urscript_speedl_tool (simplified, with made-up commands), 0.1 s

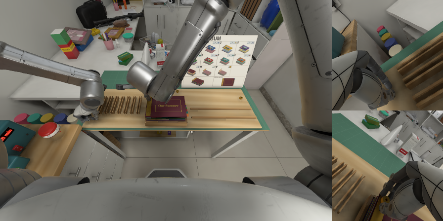R -85 423 382, 0 100 0, 1 0 100, 11, tips 16 37 134, 26 64 135, 6 64 135, -11 47 60. L -385 513 305, 0 100 0, 100 0 0, 0, tips 17 -42 133, 18 -61 134, 7 -47 79, -11 -44 69. Base. Head 0 55. Camera 537, 0 82 57, 100 0 0

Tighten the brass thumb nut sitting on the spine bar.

right: speedl(in_tool([0.001, 0.003, 0.003, -0.02, 0.02, -1.83]), a=5)
right: rq_move(216)
right: set_thumb([0.000, -0.016, 0.004])
right: set_index([0.000, 0.011, -0.001])
right: set_middle([0.000, 0.015, -0.001])
right: set_ring([0.000, 0.000, 0.000])
left: speedl(in_tool([0.000, 0.000, 0.000, 0.00, 0.00, 0.00]), a=5)
left: rq_move(247)
left: set_thumb([0.000, 0.000, 0.000])
left: set_index([0.000, 0.000, 0.000])
left: set_middle([0.000, 0.000, 0.000])
left: set_ring([0.000, 0.000, 0.000])
set_base([0.000, 0.000, 0.00])
set_head([0.00, 0.00])
